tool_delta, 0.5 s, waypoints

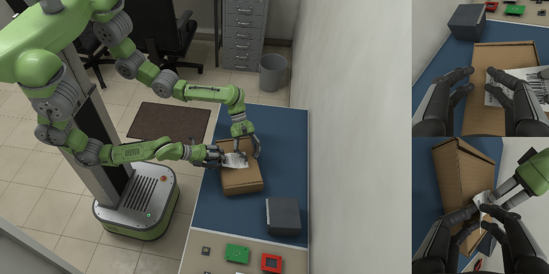R 20 997 670, 85 50 13, 49 -87 8, 0, tips 19 -11 145, 18 6 145, -18 6 145, -18 -8 146. L 132 997 680, 25 71 -66, -97 17 -19, 22, tips 18 19 147, 18 -19 147, -18 -19 147, -18 16 146. Base. Camera 1091, -4 79 62, 100 5 0

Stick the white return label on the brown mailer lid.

R499502503500500500499t499505498i500493497m500492497r500509496 L478498457498500502501t500500500i500500500m500500500r500504500 B500500500
